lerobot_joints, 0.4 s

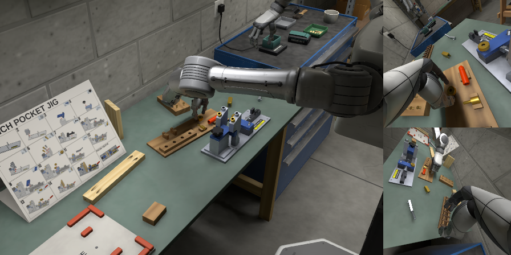R joints 59 88 -65 98 120 -49 -44, 608 -457 1056, 0 0 -100, 57 82 0, 51, tips 13 17 134, 25 85 136, 7 85 135, -11 44 71. L joints 82 26 -117 59 -15 34 92, 669 -33 893, 0 0 -100, 0 100 0, 21, tips 14 -25 134, 17 -76 136, 7 -47 80, -11 -43 71. Torso joints 814. Base. Camera -51 1103 1806, 45 -67 -59, -83 -55 0
{"right_j1.pos": 58.5, "right_j2.pos": 88.1, "right_j3.pos": -65.4, "right_j4.pos": 97.7, "right_j5.pos": 120.2, "right_j6.pos": -49.2, "right_j7.pos": -43.9, "right_grip.pos": 50, "right_thumb_x.pos": 13.1, "right_thumb_y.pos": 17.0, "right_thumb_z.pos": 133.9, "right_index_x.pos": 25.1, "right_index_y.pos": 84.9, "right_index_z.pos": 135.8, "right_middle_x.pos": 6.7, "right_middle_y.pos": 84.6, "right_middle_z.pos": 135.2, "right_ring_x.pos": -10.9, "right_ring_y.pos": 43.6, "right_ring_z.pos": 71.2, "left_j1.pos": 82.2, "left_j2.pos": 25.6, "left_j3.pos": -117.0, "left_j4.pos": 58.6, "left_j5.pos": -15.2, "left_j6.pos": 34.3, "left_j7.pos": 91.8, "left_grip.pos": 20, "left_thumb_x.pos": 14.3, "left_thumb_y.pos": -24.6, "left_thumb_z.pos": 134.2, "left_index_x.pos": 16.7, "left_index_y.pos": -76.5, "left_index_z.pos": 135.5, "left_middle_x.pos": 7.0, "left_middle_y.pos": -46.6, "left_middle_z.pos": 80.0, "left_ring_x.pos": -10.7, "left_ring_y.pos": -43.2, "left_ring_z.pos": 71.4, "t1.pos": 814.0, "forward.pos": 0.0, "left.pos": 0.0, "turn_left.pos": 0.0}

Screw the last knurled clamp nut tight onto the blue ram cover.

{"right_j1.pos": 58.6, "right_j2.pos": 88.2, "right_j3.pos": -65.4, "right_j4.pos": 97.8, "right_j5.pos": 120.2, "right_j6.pos": -49.2, "right_j7.pos": -43.8, "right_grip.pos": 49, "right_thumb_x.pos": 13.0, "right_thumb_y.pos": 16.3, "right_thumb_z.pos": 133.9, "right_index_x.pos": 25.1, "right_index_y.pos": 84.8, "right_index_z.pos": 135.8, "right_middle_x.pos": 6.8, "right_middle_y.pos": 84.9, "right_middle_z.pos": 135.2, "right_ring_x.pos": -10.9, "right_ring_y.pos": 43.6, "right_ring_z.pos": 71.3, "left_j1.pos": 80.5, "left_j2.pos": 24.5, "left_j3.pos": -116.7, "left_j4.pos": 56.5, "left_j5.pos": -14.8, "left_j6.pos": 34.9, "left_j7.pos": 90.6, "left_grip.pos": 20, "left_thumb_x.pos": 14.7, "left_thumb_y.pos": -24.7, "left_thumb_z.pos": 134.2, "left_index_x.pos": 16.5, "left_index_y.pos": -76.3, "left_index_z.pos": 135.5, "left_middle_x.pos": 6.2, "left_middle_y.pos": -46.5, "left_middle_z.pos": 79.6, "left_ring_x.pos": -10.7, "left_ring_y.pos": -43.2, "left_ring_z.pos": 71.5, "t1.pos": 813.6, "forward.pos": 0.0, "left.pos": 0.0, "turn_left.pos": 0.0}
